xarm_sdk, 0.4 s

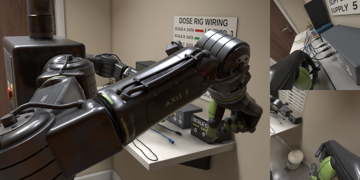R 280 -421 261, 0 23 -97, 96 26 6, 10, tips 18 29 106, 17 65 108, 6 43 74, -10 40 66, -21 39 60. L 547 230 37, 21 21 -95, -1 -98 -21, 0, tips 18 -37 106, 19 -56 108, 6 -44 63, -10 -42 56, -22 -41 51. Base. Camera -129 -841 504, 44 86 -25, 89 -46 1
right.set_servo_cartesian([280.0, -420.8, 261.5, 176.4, -13.0, 105.9])
right.set_gripper_position(86)
right.move_thumb(17.5, 29.4, 106.4)
right.move_index(17.5, 64.9, 107.9)
right.move_middle(6.4, 43.3, 74.4)
right.move_ring(-9.8, 40.0, 65.7)
right.move_little(-21.4, 38.9, 59.6)
left.set_servo_cartesian([546.6, 230.0, 37.4, -167.3, -11.9, -3.0])
left.set_gripper_position(0)
left.move_thumb(17.9, -37.0, 105.7)
left.move_index(18.8, -56.3, 108.4)
left.move_middle(6.5, -44.4, 62.9)
left.move_ring(-9.7, -42.2, 56.5)
left.move_little(-21.5, -40.9, 51.2)
base.move(0.0, 0.0, 0.0)

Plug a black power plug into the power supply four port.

right.set_servo_cartesian([280.6, -421.2, 261.2, 176.3, -13.0, 106.0])
right.set_gripper_position(90)
right.move_thumb(17.3, 29.7, 106.6)
right.move_index(17.7, 64.9, 107.1)
right.move_middle(6.3, 43.4, 74.6)
right.move_ring(-9.8, 39.9, 65.7)
right.move_little(-21.0, 39.1, 59.4)
left.set_servo_cartesian([583.9, 232.0, 28.6, -167.1, -10.3, -4.6])
left.move_thumb(20.7, -60.0, 89.3)
left.move_index(23.8, -32.9, 89.1)
left.move_ring(-9.8, -41.5, 56.6)
left.move_little(-20.7, -40.2, 52.0)
base.move(0.0, 0.2, 0.0)
